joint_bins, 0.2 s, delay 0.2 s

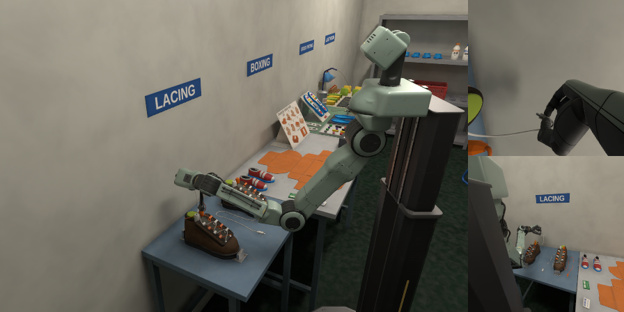R joints 3 29 90 -55 -68 -8, 745 -232 255, -2 -84 -54, 94 -19 26, 0, tips 23 44 129, 25 67 131, 8 55 74, -14 52 66. Torso joints 654. Base. Camera 508 1066 1002, 2 -90 -43, -100 -2 -1

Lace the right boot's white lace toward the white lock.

111 117 128 108 128 119 0 129 133 125 129 125 124 128 127 129 128 128 129 128 128 128 128
